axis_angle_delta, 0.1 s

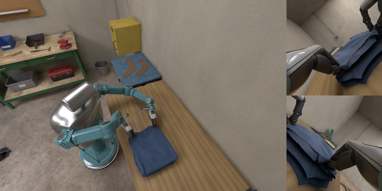R 503 -45 876, 44 -37 -82, 63 -53 57, 0, tips 16 36 125, 21 50 125, 4 49 126. L 659 87 877, 24 -52 -82, -35 74 -57, 0, tips 16 -37 126, 21 -50 126, 4 -45 125. Base. Camera 704 -497 1924, -15 65 -75, 98 20 -2

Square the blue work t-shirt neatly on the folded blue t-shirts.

right position: -0.3 0.4 0.0; rotation: 0.90 0.42 -0.08 0.1; thumb: 0.5 4.1 -2.3; index: -0.3 -2.7 -1.5; middle: 0.1 -1.6 -1.0
left position: -0.2 0.3 0.0; gripper: 0.1; thumb: 0.5 -4.4 -2.4; index: -0.3 2.8 -1.5; middle: 0.1 1.2 -0.8
base: 0.0 0.0 0.0
